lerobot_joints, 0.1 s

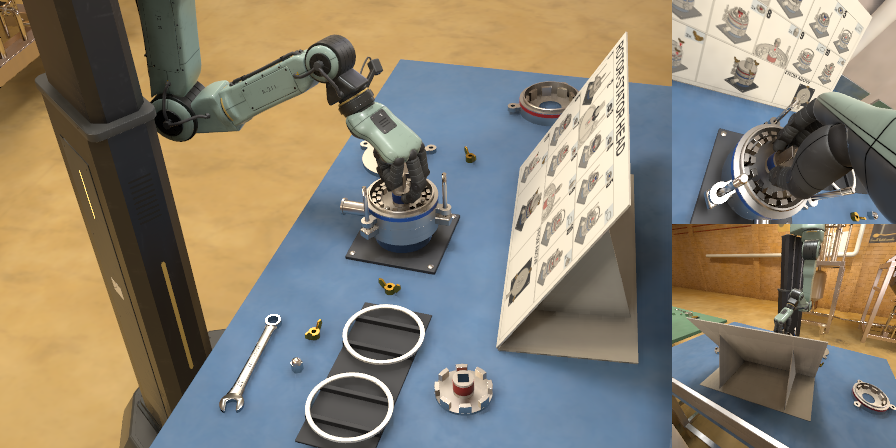R joints 54 -13 133 -15 -85 21, 277 -328 116, 0 -1 -100, 20 -98 1, 21, tips 19 36 148, 31 75 150, 8 78 151, -13 51 67. Torso joints 700. Base. Camera -520 -1422 1110, 40 67 -62, 81 -57 -9
{"j1.pos": 54.0, "j2.pos": -13.3, "j3.pos": 132.8, "j4.pos": -14.6, "j5.pos": -84.6, "j6.pos": 21.1, "grip.pos": 19, "thumb_x.pos": 18.9, "thumb_y.pos": 35.5, "thumb_z.pos": 148.1, "index_x.pos": 30.5, "index_y.pos": 74.6, "index_z.pos": 149.6, "middle_x.pos": 7.5, "middle_y.pos": 77.5, "middle_z.pos": 150.8, "ring_x.pos": -13.5, "ring_y.pos": 51.4, "ring_z.pos": 67.2, "t1.pos": 699.8, "forward.pos": 0.0, "left.pos": 0.0, "turn_left.pos": 0.0}

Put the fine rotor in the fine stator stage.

{"j1.pos": 54.0, "j2.pos": -13.3, "j3.pos": 132.8, "j4.pos": -14.5, "j5.pos": -84.6, "j6.pos": 21.0, "grip.pos": 6, "thumb_x.pos": 20.9, "thumb_y.pos": 52.0, "thumb_z.pos": 143.2, "index_x.pos": 29.0, "index_y.pos": 66.1, "index_z.pos": 147.1, "middle_x.pos": 7.7, "middle_y.pos": 67.5, "middle_z.pos": 146.8, "ring_x.pos": -13.4, "ring_y.pos": 51.4, "ring_z.pos": 67.2, "t1.pos": 699.9, "forward.pos": 0.2, "left.pos": 0.0, "turn_left.pos": 0.0}
